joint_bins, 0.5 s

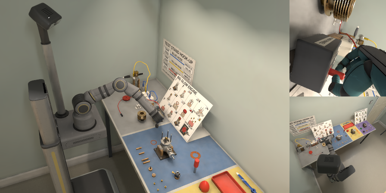R joints 1 63 -34 81 -78 -92 -22, 593 -34 70, 79 34 -50, -34 94 9, 0, tips 13 29 90, 15 47 92, 5 37 53. Torso joints 574. Base. Camera -76 -1192 1108, 35 75 -57, 91 -41 2

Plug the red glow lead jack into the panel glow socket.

126 128 125 129 130 126 129 16 123 106 141 123 148 143 128 128 128 128 128 128 128
